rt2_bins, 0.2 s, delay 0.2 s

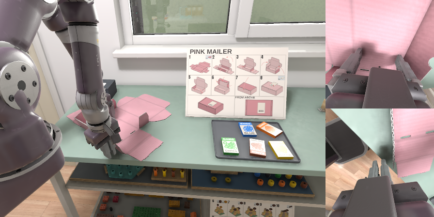R 319 -93 41, 12 5 -99, 98 -17 11, 10. L 471 77 15, 0 0 -100, -98 18 0, 91. Base. Camera -47 -510 524, 74 42 -52, 47 -88 -4

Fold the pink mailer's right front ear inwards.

0 139 125 124 128 126 128 175 128 128 128 128 128 128 10 128 128 128
